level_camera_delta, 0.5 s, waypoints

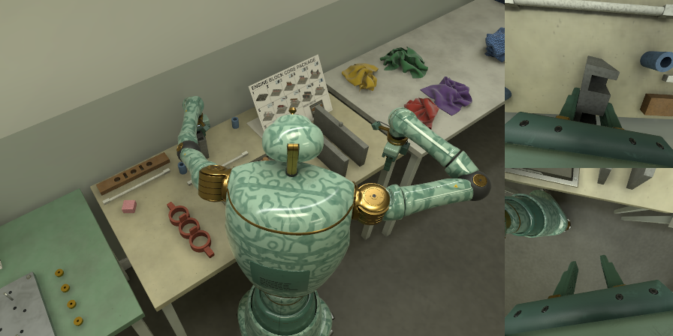R 454 1113 966, 2 100 0, 54 -1 84, 42. L -306 1336 1343, -1 100 1, -91 -1 -42, 34. Base. Camera 2221, -3 76 65, 100 4 0

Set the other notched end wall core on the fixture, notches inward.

R500500500 L539433488500499498488 B500500499
